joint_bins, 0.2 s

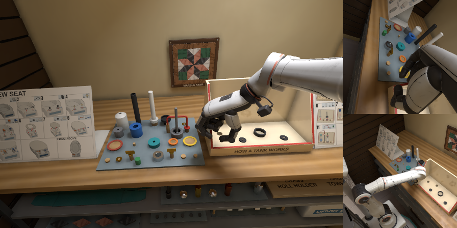R joints 9 -15 121 17 77 -108, 451 68 110, 1 -1 -100, 46 89 -1, 9, tips 24 45 155, 25 89 157, 9 61 106, -14 57 94, -30 55 85. Torso joints 357. Base. Camera -14 215 531, 84 1 -54, -2 -100 -5

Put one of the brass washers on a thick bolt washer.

98 117 137 130 94 188 17 128 128 128 128 128 128 128 128 128 128 128 128 128 128 128 128 128 128 128
